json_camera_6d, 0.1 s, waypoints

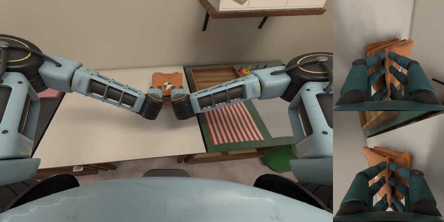R 50 -85 568, -1 -32 95, 0 95 32, 1, tips 20 -9 132, 19 8 129, -19 7 129, -19 -10 132. L -51 -85 568, -1 -32 95, -1 -95 -32, 0, tips 18 5 130, 19 -11 130, -19 -11 130, -19 6 130. Base. Head 0 57. Camera 514, 0 -54 -84
{"right": {"position": [0.050, -0.085, 0.568], "rotation": [1.000, -0.005, 0.005, 0.002, 0.946, 0.324], "gripper": 0.001, "thumb": [0.020, -0.009, 0.132], "index": [0.019, 0.008, 0.129], "middle": [-0.019, 0.007, 0.129], "ring": [-0.019, -0.010, 0.132]}, "left": {"position": [-0.051, -0.085, 0.568], "rotation": [-1.000, 0.010, -0.002, -0.009, -0.947, -0.322], "gripper": 0.000, "thumb": [0.018, 0.005, 0.130], "index": [0.019, -0.011, 0.130], "middle": [-0.019, -0.011, 0.130], "ring": [-0.019, 0.006, 0.130]}, "base": [0.000, 0.000, 0.000], "head": [0.001, 0.999]}

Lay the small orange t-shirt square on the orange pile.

{"right": {"position": [0.050, -0.080, 0.566], "rotation": [1.000, -0.005, 0.004, 0.003, 0.947, 0.322], "gripper": 0.000, "thumb": [0.018, 0.025, 0.108], "index": [0.019, -0.034, 0.094], "middle": [-0.019, -0.032, 0.095], "ring": [-0.019, 0.035, 0.092]}, "left": {"position": [-0.051, -0.080, 0.567], "rotation": [-1.000, 0.011, -0.002, -0.010, -0.946, -0.324], "gripper": 0.000, "thumb": [0.018, -0.025, 0.108], "index": [0.019, 0.032, 0.094], "middle": [-0.019, 0.032, 0.095], "ring": [-0.019, -0.034, 0.094]}, "base": [0.000, -0.001, 0.000], "head": [-0.007, 0.995]}
